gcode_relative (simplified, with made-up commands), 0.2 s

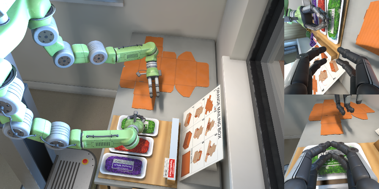R 518 103 851, 4 84 -55, 100 -5 0, 0, tips 18 -8 146, 18 5 146, -18 7 146, -18 -6 146. L 591 241 906, 20 -80 -56, -2 57 -82, 28, tips 18 22 146, 18 -22 146, -18 -21 146, -18 21 146. Base. Camera 648 -815 2104, -8 66 -75, 99 13 1

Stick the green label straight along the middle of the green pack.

T1 G91 G1 X1.9 Y-0.8 Z-7.7
T2 G91 G1 X16.9 Y15.2 Z3.3 A1.4 B2.3 C11.0 S28.2
